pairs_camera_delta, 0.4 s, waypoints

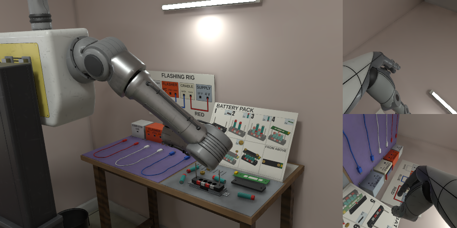R 82 47 1446, 71 16 68, -67 -15 73, 14, tips 15 29 134, 17 72 136, 7 47 81, -11 44 72. L -427 -361 1582, 91 -31 28, 41 56 -72, 104, tips 9 10 133, 25 -112 135, 7 -113 135, -11 -113 131. Base. Camera 662, -6 -96 -27

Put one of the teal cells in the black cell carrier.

R: position x=-9 y=+60 z=-5 rotation rx=-6.8 ry=+1.5 rz=+10.1 grip=-1 thumb thumb_x=+0 thumb_y=+0 thumb_z=+0 index index_x=+0 index_y=+0 index_z=+0 middle middle_x=+0 middle_y=+0 middle_z=+0 ring ring_x=+1 ring_y=+0 ring_z=+0 | L: position x=+0 y=+0 z=+0 rotation rx=+0.1 ry=+0.0 rz=+0.0 | base forward=+0 left=+0 turn_left=+0.0
